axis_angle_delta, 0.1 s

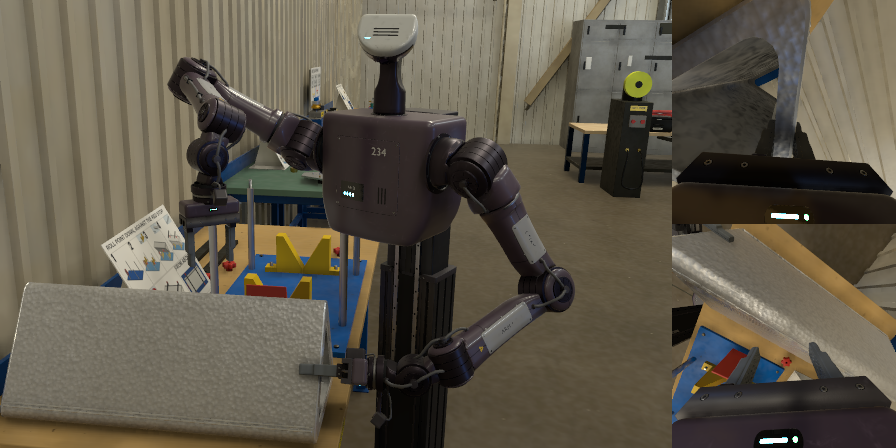R 421 -181 300, 1 0 -100, 93 -38 1, 70. L 386 46 110, 52 -85 -2, 74 44 50, 22. Base. Camera 1249 769 715, -77 -58 -27, -61 79 2

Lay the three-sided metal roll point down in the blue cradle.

right position: 0.0 0.0 0.0; rotation: -0.93 0.38 0.04 0.1
left position: -0.4 0.4 0.0; rotation: 0.38 0.14 -0.91 0.3; gripper: 0.0
base: 0.0 0.0 0.0
